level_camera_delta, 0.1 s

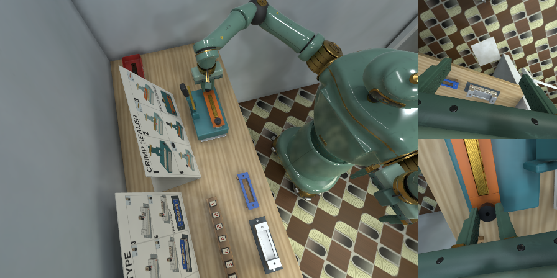R -18 777 546, 0 100 1, -96 1 -28, 26. L 416 598 73, 0 100 0, 39 0 -92, 110. Base. Camera 876, -2 93 37, 100 2 0

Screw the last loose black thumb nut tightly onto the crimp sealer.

R500500501500556501474 L500500500500500500500 B500500500
